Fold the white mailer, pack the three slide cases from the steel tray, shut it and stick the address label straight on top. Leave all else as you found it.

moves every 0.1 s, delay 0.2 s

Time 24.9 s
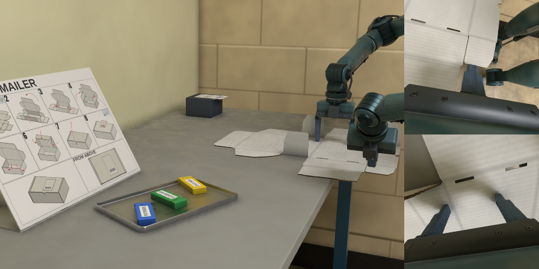C514 R605608642500600500591500459089e654522690 L612603561526576560591501459000e633535468

L506521499
hold
hold
L498501501
hold
L500501503
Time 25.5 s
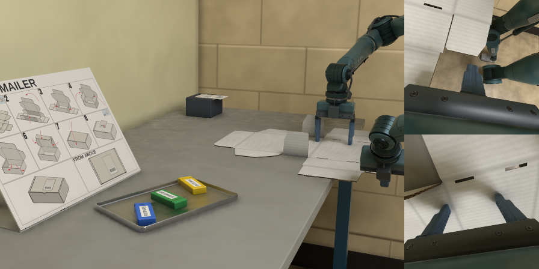C514 R605608642500600500591500459089e654522690 L616612560527575560591500459000e635537468

L504502513
L508501523
L506491522
L501480514
L499473512
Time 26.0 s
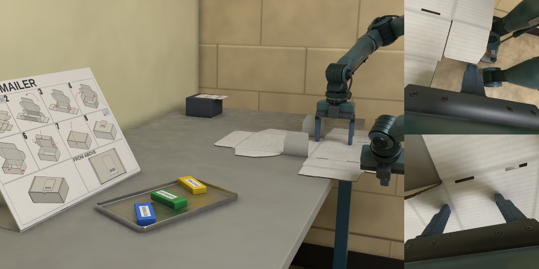C514 R605608642500600500591500459089e654522690 L618612566527576560591500459000e634540471

L499472512
L500474515
L503477518
L506483523
L508490526
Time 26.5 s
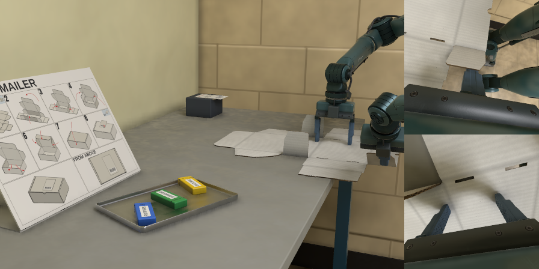C514 R605608642500600500591500459090e654522690 L619597573527576560591500459000e631539472

L510498528
L510505528
L508511527
L506517524
L503521521
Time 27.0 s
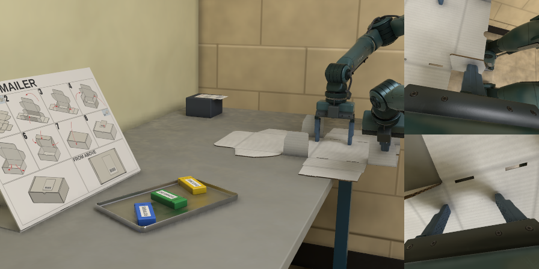C514 R605608642500600500591500459090e654522690 L624596586527575560591500459000e629548482

L500523517
L498517510
L498506503500500500540
L495488494500500500540
L492473487500500500540
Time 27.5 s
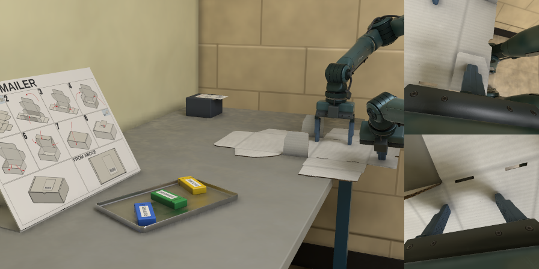C514 R605608642500600500591500459090e654522690 L626604594527575560591500459000e629553489

L492463484500500500540e492479481
L495461483500500500540e492477481
L496463481500500500540
L496466476500500499540
L494472470500500499540
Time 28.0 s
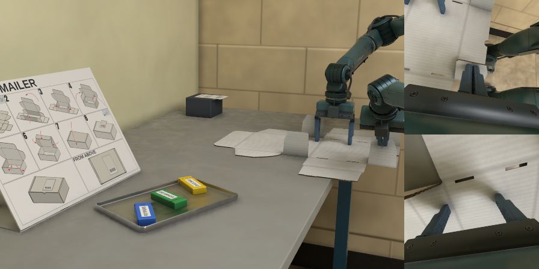C514 R605608642500600500591500459090e654522690 L623588587526576560591501459012e626543479

L493480466500500500540
L495490477500500500540
L497497493500500499540
L498501501500500499540
L499501501500500500535
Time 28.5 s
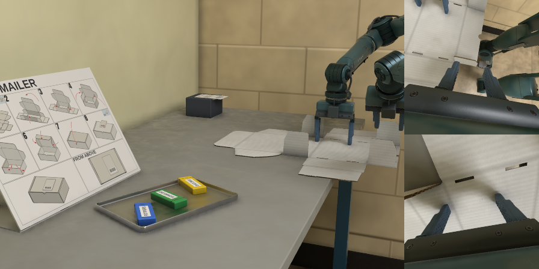C514 R605608642500600501591500459090e654522690 L621577573526576560591501459057e629532469

L499501500
hold
hold
L499500502501501499500
L502497507503502499500
